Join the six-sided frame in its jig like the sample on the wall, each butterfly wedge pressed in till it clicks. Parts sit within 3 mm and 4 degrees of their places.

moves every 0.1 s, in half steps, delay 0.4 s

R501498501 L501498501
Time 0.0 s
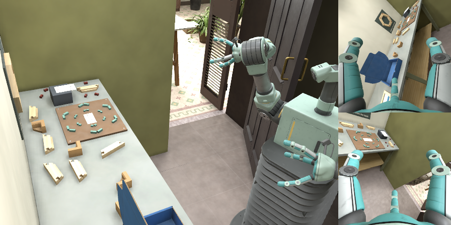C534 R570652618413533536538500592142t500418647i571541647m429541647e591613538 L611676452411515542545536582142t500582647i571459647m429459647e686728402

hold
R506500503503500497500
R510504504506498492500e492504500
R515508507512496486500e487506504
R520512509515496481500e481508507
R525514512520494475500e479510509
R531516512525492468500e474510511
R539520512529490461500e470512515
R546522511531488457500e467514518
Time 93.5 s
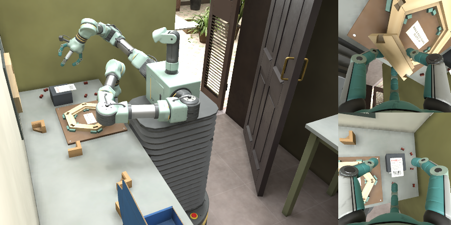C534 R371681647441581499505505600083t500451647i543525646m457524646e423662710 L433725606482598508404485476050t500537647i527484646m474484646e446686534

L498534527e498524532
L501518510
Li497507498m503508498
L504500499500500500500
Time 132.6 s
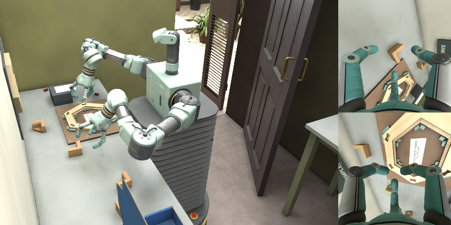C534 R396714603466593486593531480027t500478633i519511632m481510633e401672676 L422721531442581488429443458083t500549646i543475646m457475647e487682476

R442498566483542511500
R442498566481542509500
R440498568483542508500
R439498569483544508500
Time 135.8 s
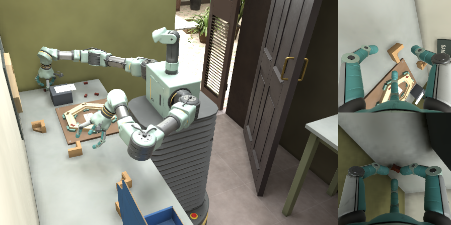C534 R323743683480597513444500417027t500478633i519511632m481510633e404693689 L421721531442581488429443458083t500549646i543475646m457475647e487683476

hold
R506494497
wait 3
R504496499
hold
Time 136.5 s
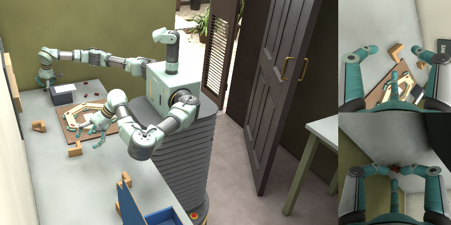C534 R323743683480597513444500417027t500478633i519511632m481510633e404693690 L421721531442581488429443458083t500549646i543475646m457475647e487683476

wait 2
R501510504500498500500
R500524508
R498532510
R497526506
R499516501
R501508499
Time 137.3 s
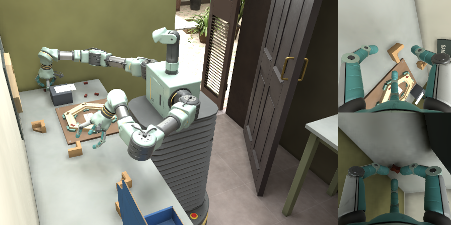C534 R323744683480597513444500417027t500478633i519511632m481510633e404693690 L421721531442581488429443458083t500549646i543475646m457475647e487683476

hold
hold
R503496500
hold
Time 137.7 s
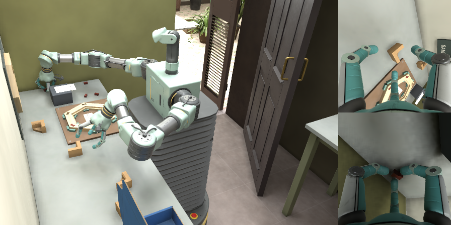C534 R322749684480597513445500417027t500478633i519511632m481510633e404696689 L421721531442581488429443458083t500549646i543475646m457475647e487683476

hold
Rt500504500i497498500m504498500
Rt500505500i496498500
Rt500505500i496498500m505498500
Rt500504500i496498500m505498500
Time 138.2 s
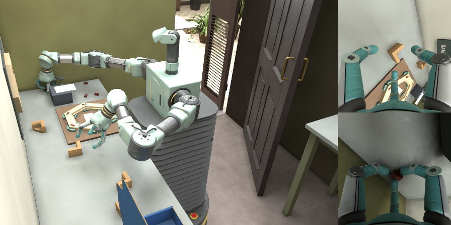C534 R322750684480597513445500417027t500478633i519511632m481510633e403696689 L421721531442581488429443458083t500549646i543475646m457475647e487683476

Rt500504500i496497500m504498500
Rt500504500i496497500m504497500
Rt500505500i496497500m504497500
Rt500505500i500501500m500500499
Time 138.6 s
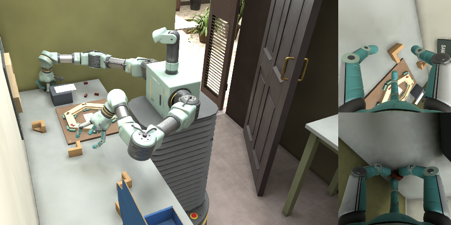C534 R322750684480597513445500417018t500483633i515509632m485509633e403696689 L421721531442581488429443458083t500549646i543475646m457475647e487683476

Rt500501498i498499498m502499498
Rt500502497i495498496m505497496
Ri494497496m506496496
Rm505497497
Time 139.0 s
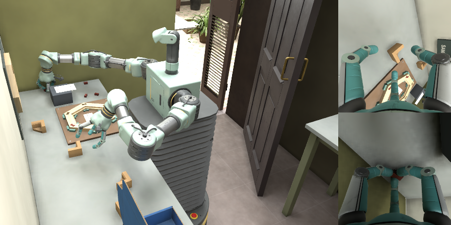C534 R322750684480597513445500417010t500487633i512506633m489506633e403696689 L421721531442581488429443458083t500549646i543475646m457475647e487683476

R504492499m505498497
R504486499
R504478499
R504470499
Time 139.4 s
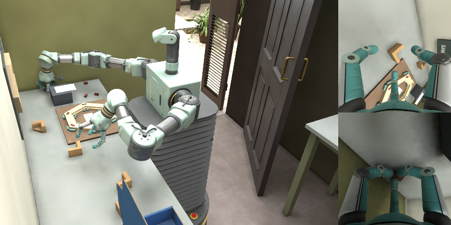C534 R322750684480597513445500417008t500489632i512506632m489505632e403696689 L421721531442581488429443458083t500549646i543475646m457475647e487683476

R504464499m506499497
R504466499
R503472500
R503482500t500502499m506498497
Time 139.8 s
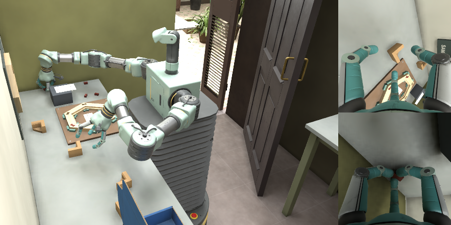C534 R322747684480597513445500417008t500488632i512506632m489505632e403695689 L421721531442581488429443458083t500549646i543475646m457475647e487683476

Ri494498497
R504494499i494498496
Ri493498496m507498496
hold
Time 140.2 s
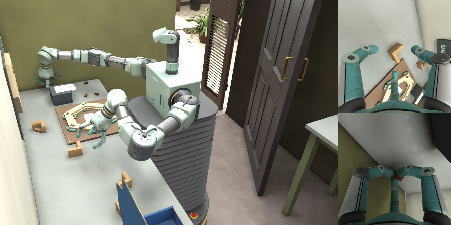C534 R322743684480597513445500417008t500489632i512506632m489506632e403693689 L421721531442581488429443458083t500549646i543475646m457475647e487683476

R504494499
R504482499
R504466499t500503498i493497495
R507438493i492497495
R512416486501498501500
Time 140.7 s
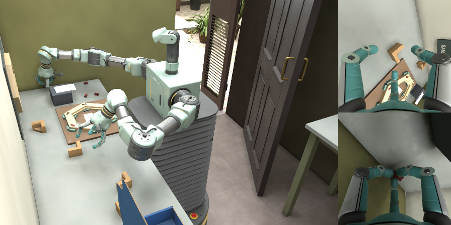C534 R322742684480597513445500417008t500489632i512506632m489506632e403692689 L421721531442581488429443458083t500549646i543475646m457475647e487683476

R525404468500492508500m508498495e514450523
R539406454501488516500i492498495e530462549
R552418439499484525500t500502499
R561430428499482531500
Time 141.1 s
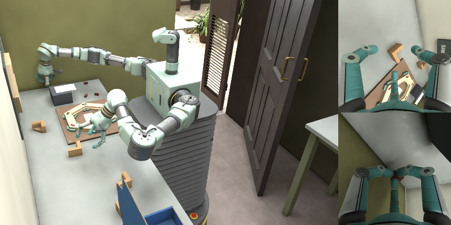C534 R322736684480597513445500417008t500489631i512506632m489506632e403690689 L421721531442581488429443458083t500549646i543475646m457475647e487683476

R567446420499480537500
R573460408499478540500
R577474402498478538500
R580484396495478535500
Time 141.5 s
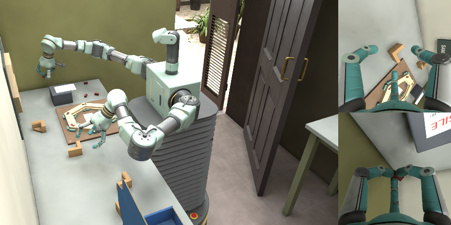C534 R329719674466593511453493412008t500489632i512506632m489506632e410683700 L422721531442581488429443458083t500549646i543475646m457475647e487683476

R583492393495478524500
R583496393496478510500
R579496394499480490500
R570498403501482472500
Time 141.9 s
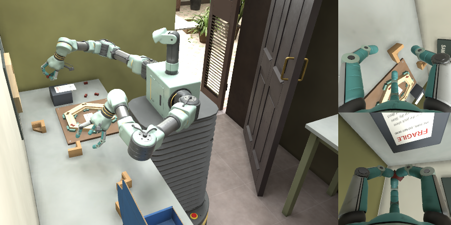C534 R340714660446584506465484408008t500489632i512506632m489506632e415685707 L421721531442581488429443458083t500549646i543475646m457475647e487684476

R562502411504484460500
R557512418505484456500e457474428
R556522422507484455500
R551534426507484455500
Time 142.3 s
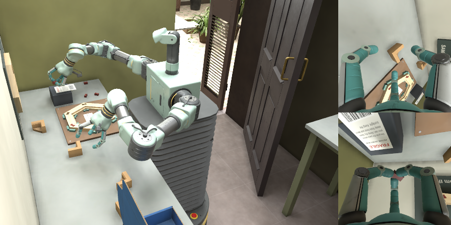C534 R355714639445583496479482404008t500489632i512506632m489506632e412685704 L421721531442581488429443458083t500549646i543475646m457475647e487684476

R547548433507486455500
R541560439508486456500
R538570444507486461500
R537576449505486468500
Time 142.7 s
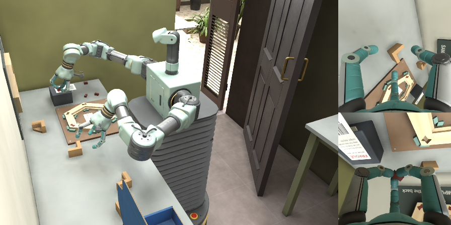C534 R364717627466594496483490402008t500489632i512506632m489506632e407682694 L421721531442581488429443458083t500549646i543475646m457475647e487683476

R532572458502488479500
R522558474502494490500
R513536488
hold
